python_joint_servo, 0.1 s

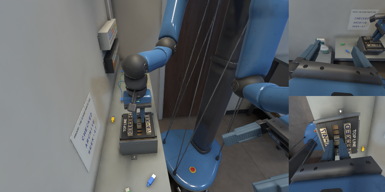R joints -41 30 74 0 -105 151, 481 130 143, 0 -1 -100, 94 -34 0, 17. L joints 67 2 119 67 -101 109, 402 455 292, 84 -33 -42, -43 -89 -16, 94. Torso joints 803. Base. Camera 620 515 552, -32 -74 -59, -91 42 -3
right.servo_j([-0.712, 0.525, 1.300, -0.004, -1.831, 2.632])
right.gripper.move(0.017)
left.servo_j([1.168, 0.031, 2.078, 1.176, -1.763, 1.901])
left.gripper.move(0.094)
torso.move(0.803)
base.move(0.000, 0.000, 0.000)

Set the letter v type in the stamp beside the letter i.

right.servo_j([-0.728, 0.587, 1.186, 0.002, -1.769, 2.669])
right.gripper.move(0.013)
left.servo_j([1.168, 0.030, 2.080, 1.178, -1.764, 1.901])
